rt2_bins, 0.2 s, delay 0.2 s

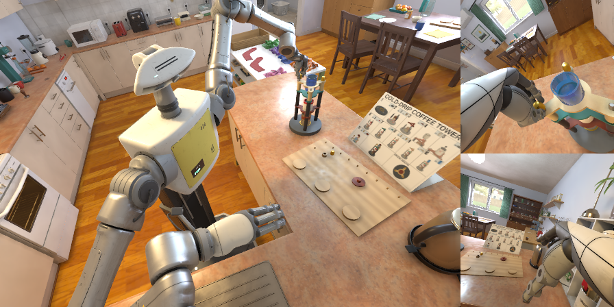R 410 -166 417, 18 61 -77, 74 43 52, 104, tips 9 -10 133, 25 112 135, 7 113 135, -11 113 131. L 286 773 333, 1 4 -100, -34 -94 -4, 11, tips 16 -37 134, 26 -64 135, 7 -64 135, -11 -46 60. Base. Camera 529 -396 927, -40 58 -71, 88 45 -13

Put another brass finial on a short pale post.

0 128 128 128 128 128 128 0 128 128 128 128 128 128 128 128 128 128 128 128 128 128 123 128 128 128 255 128 131 129 128 126 128 127 126 128 128 128 128 128 128 128
